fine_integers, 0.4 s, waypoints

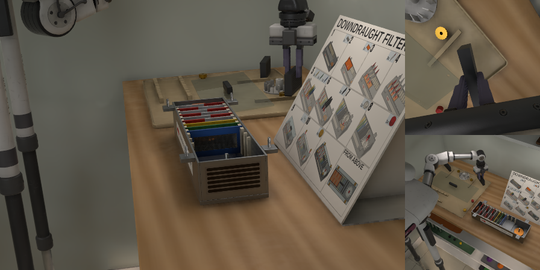R 832 -60 896, -1 1 -100, 86 -51 -1, 17. Base. Camera 393 -1544 1232, 12 94 -30, 99 -15 -6
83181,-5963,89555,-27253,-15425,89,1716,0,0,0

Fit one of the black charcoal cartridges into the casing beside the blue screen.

79603,-11068,95519,-27975,-14087,104,0,-7,-3,0
